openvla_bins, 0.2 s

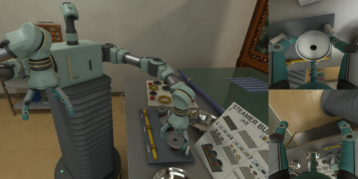R -300 64 577, -2 89 46, 72 -30 63, 142, tips 0 -82 147, 71 41 147, -71 41 147. L 200 238 775, -2 89 45, 44 41 -79, 95, tips 0 57 147, 49 -27 147, -47 -26 147. Base. Camera 641, 2 -89 -45

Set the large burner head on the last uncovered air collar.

128 128 128 128 128 128 255 128 128 128 128 128 128 128 128 128 128 128 128 128 128 128 144 128 128 128 128 128 128 128 128 128 128 128 128
